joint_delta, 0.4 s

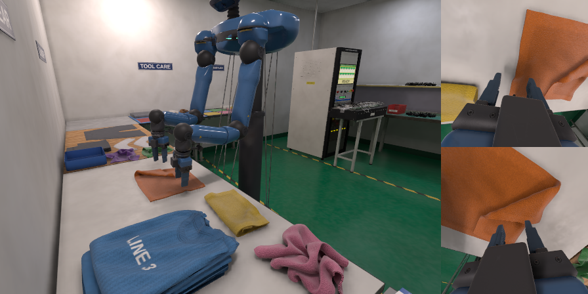R joints -26 15 90 0 -105 -9, 482 -18 875, 0 0 -100, 57 -82 0, 44. L joints 10 8 96 12 -106 -9, 477 241 859, 0 -21 -98, -3 -98 21, 56. Torso joints 727. Base. Camera 819 1080 1278, -52 -80 -29, -84 55 -1

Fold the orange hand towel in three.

R579470541498486276500 B500500500
